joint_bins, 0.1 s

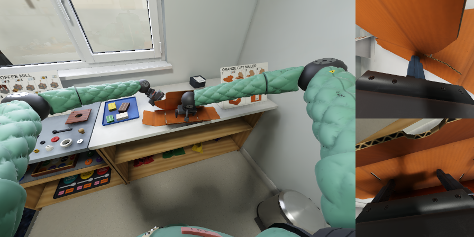R joints 97 37 -115 113 60 -63 82, 769 -92 798, 43 4 -90, -8 100 0, 110. L joints 83 37 -96 88 127 -57 36, 824 35 832, -18 -68 -71, -8 73 -68, 0. Torso joints 584. Base. Camera 144 -5 1349, 73 -4 -68, -6 -100 0

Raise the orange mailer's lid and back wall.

128 128 128 128 128 128 128 255 125 125 132 119 134 123 125 0 129 128 128 128
